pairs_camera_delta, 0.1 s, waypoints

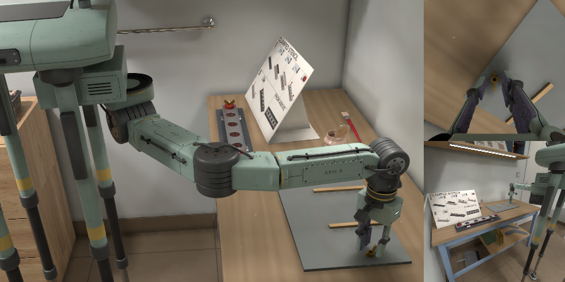R 382 248 1091, 4 87 49, -66 -35 67, 32. Base. Camera 809, -4 -87 -49

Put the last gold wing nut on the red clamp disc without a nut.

position x=+1 y=+12 z=+7 rotation rx=-0.6 ry=-0.4 rz=-0.1 | base forward=+0 left=+0 turn_left=+0.0
